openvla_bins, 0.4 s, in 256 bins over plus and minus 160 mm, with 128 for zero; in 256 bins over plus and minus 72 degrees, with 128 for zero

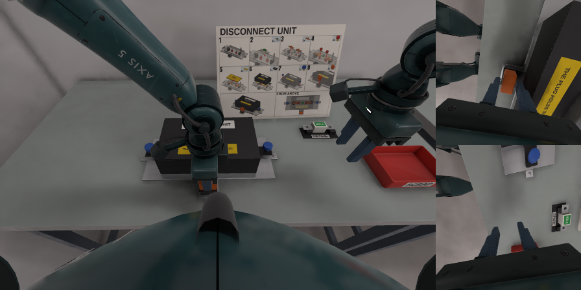R 286 7 400, 0 65 76, -5 -76 64, 38. L -25 80 443, 0 64 77, -2 -77 64, 34. Base. Head 0 50. Camera 459, 0 -64 -77

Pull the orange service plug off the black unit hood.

128 128 128 128 128 128 89 128 136 137 128 128 128 80 128 128 128 128 128
